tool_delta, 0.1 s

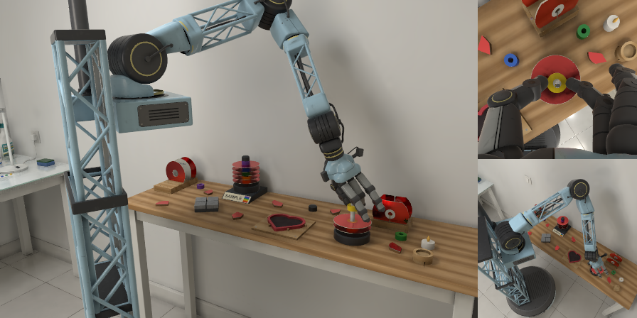R 351 476 1221, 37 92 13, 39 -3 -92, 30, tips 0 -28 176, 30 94 177, 0 25 178, -30 94 176. Camera 1403, -1 25 97, 100 3 0

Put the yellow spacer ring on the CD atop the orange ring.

R489499525500500500485t500507498i500500500m500490498r500500500
